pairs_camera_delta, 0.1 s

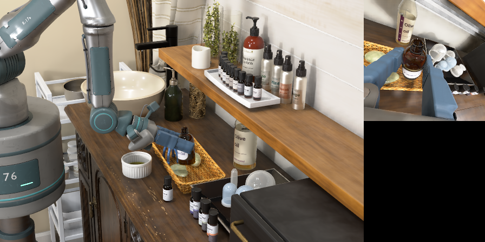R 18 72 1679, 91 34 23, 16 24 -96, 44. Camera 860, 0 -92 -40

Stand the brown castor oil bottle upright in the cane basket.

position x=+11 y=+11 z=-2 rotation rx=+5.9 ry=+5.8 rz=+5.1 grip=-10
